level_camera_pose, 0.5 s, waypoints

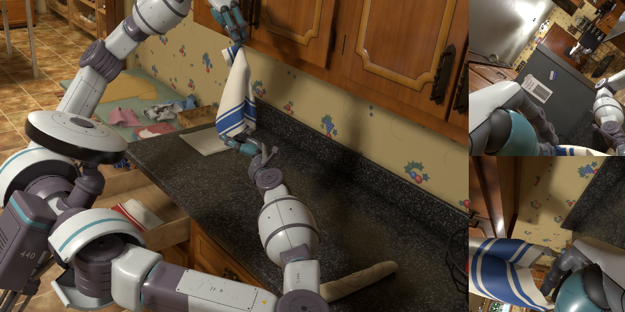R 27 745 1499, -84 -23 49, 44 26 86, 24, tips 21 36 153, 30 80 155, 6 81 154. L 41 457 1556, 48 85 -24, -30 41 86, 0, tips 22 -52 152, 33 -67 155, 7 -53 151. Base. Camera 1957, 3 47 88, 100 -6 0
R507686625416477549544526586024t500500500i500500500m500500500 L510614639548585476470541586000t500500500i500500500m500500500 B500500500

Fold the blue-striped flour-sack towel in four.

R506685625416477549543526586020t500503500i500496500m500497500 Lt503471486i496522490m500503498
